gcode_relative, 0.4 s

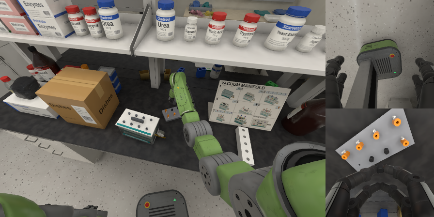R 691 -189 1011, 25 -9 -96, 33 94 0, 8, tips 18 -11 146, 18 14 146, -18 5 145, -18 -5 145. L 97 436 694, -7 -28 -96, 97 -26 0, 126, tips 18 74 147, 18 -74 147, -18 -74 147, -18 74 147. Base. Head -8 51. Camera 108 -10 1683, 62 -9 -78, -14 -99 0

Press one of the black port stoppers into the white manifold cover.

T1 G91 G1 X-24.6 Y98.9 Z37.6 A-0.1 B0.3 C1.0 S0.0
T2 G91 G1 X0.1 Y0.3 Z-0.2
